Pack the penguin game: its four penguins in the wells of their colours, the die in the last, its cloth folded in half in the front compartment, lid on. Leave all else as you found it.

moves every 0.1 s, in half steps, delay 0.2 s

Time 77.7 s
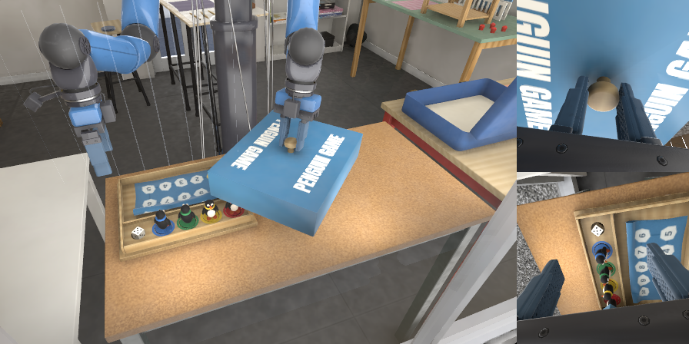C540 R418610389504599489466512593093e421576471 L513620417490598483586500449033e528588501

L397494492499530502500
L397496492499530502500
L395496491499530502500
L395496491499530502500
L397494492500530500500
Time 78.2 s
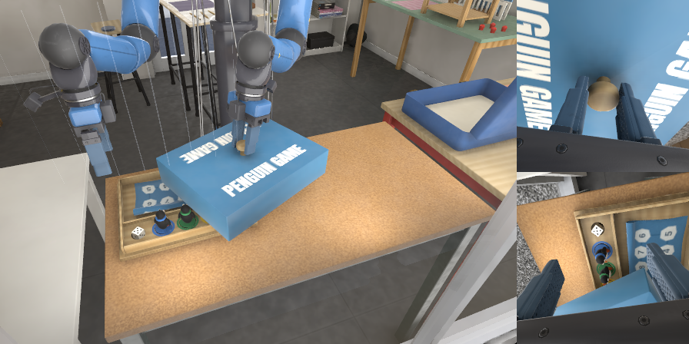C540 R418610389504599489466512593093e421576471 L484620414486598487567500426033e518584493

L397494492500530500500
L398498493499528502500
L408512495499526502500
L424526495500524500500
L454534495500514500500
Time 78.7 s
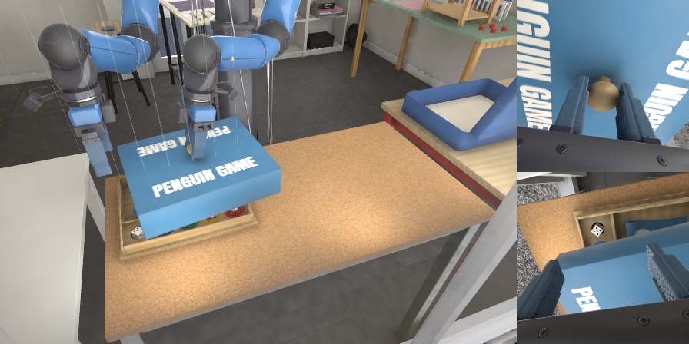C540 R418610389504599489466512593093e421576471 L455621412482598492543500410033e504575484

L484532497
L500518500
L504504502
hold
hold
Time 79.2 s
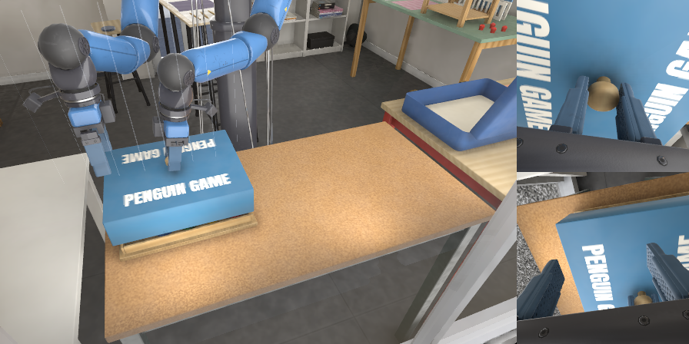C540 R418610389504599489466512593093e421576471 L446629411482598494535500406033e501572482

L501508498
L501520498
L502520501
L500516500
L502518501
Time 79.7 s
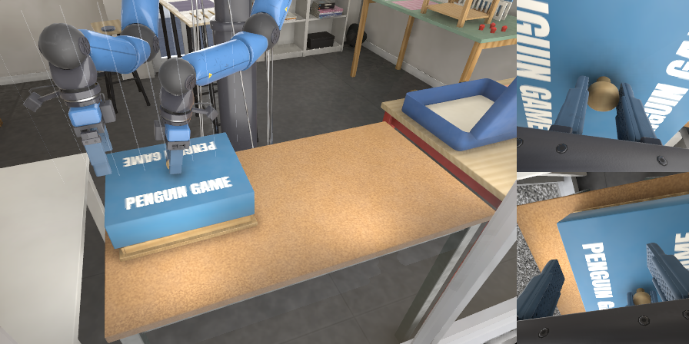C540 R418610389504599489466512593093e421576471 L447633411482598493535500406033e501572482

L500518500499500502500
L500518500
L500516500
L499508502
L499504502
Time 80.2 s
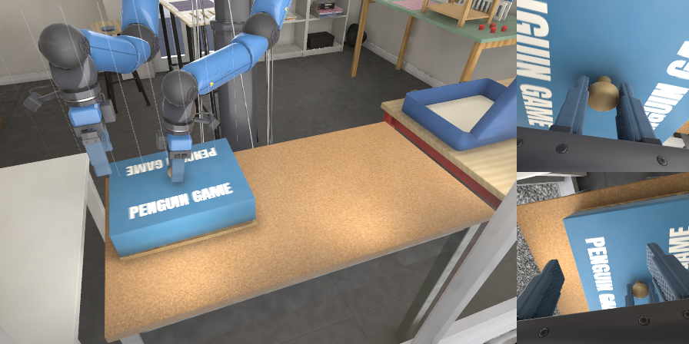C540 R418610389504599489466512593093e421576471 L447639410481598493536500407033e501572481

hold
hold
L496502500500500500511
L496500500
hold
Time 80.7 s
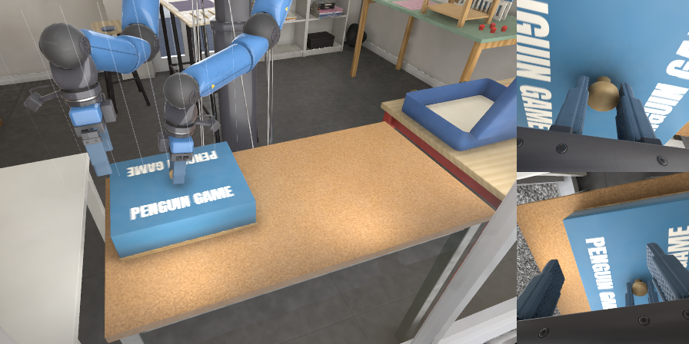C540 R418610389504599489466512593093e421576471 L447639411481598493536500407033e501572481

L496498500500500500515
hold
L502494501500500500522
L504476502
L505454504500500500532
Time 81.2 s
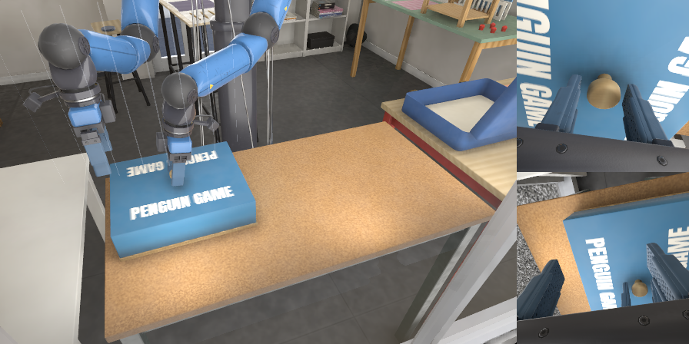C540 R418610389505599489467512593093e421576471 L446639410481598493536500407055e500572481

L512434512
L524424521
L539430535
L548444545
L544460539
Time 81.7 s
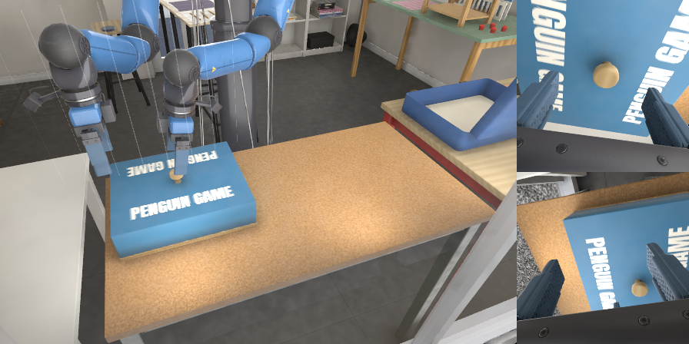C540 R418610389505599489466512593093e421576471 L450623414481598493536500407094e505577486

L530474526
L514488513
hold
L500500500
hold
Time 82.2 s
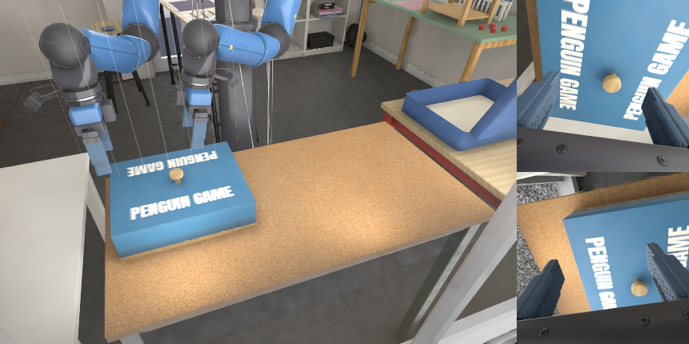C540 R418610389504599489466512593093e421576471 L459615421481598493536500407094e509581491

hold
hold
hold
hold
hold
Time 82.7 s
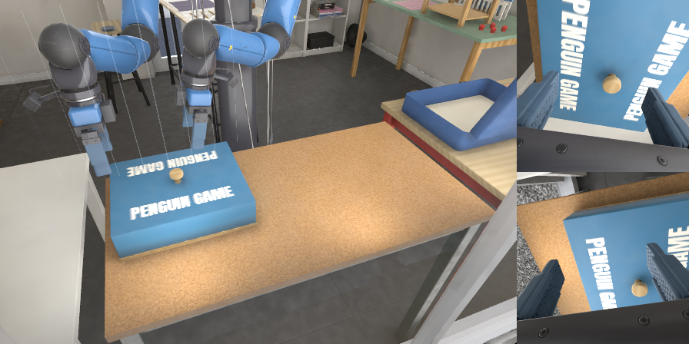C540 R418610389504599489466512593093e421576471 L459615421481598493536500407094e509581491

hold
hold
hold
hold
hold
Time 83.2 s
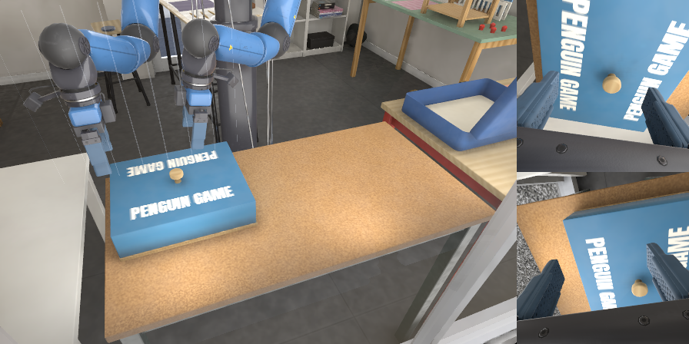C540 R418610389504599489466512593093e421576471 L459615421481598493536500407094e509581491

hold
hold
hold
hold
hold
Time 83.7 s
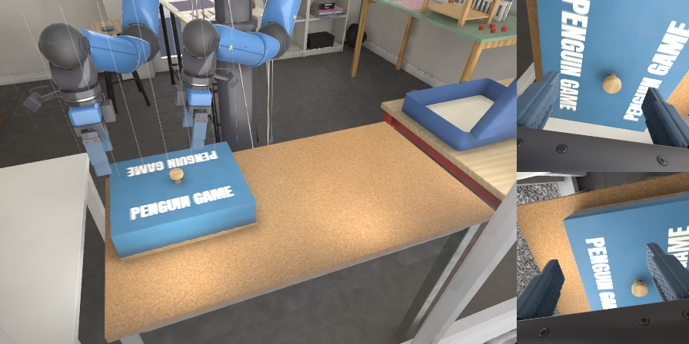C540 R418610389504599489466512593093e421576471 L459615421481598493536500407094e509581491

done
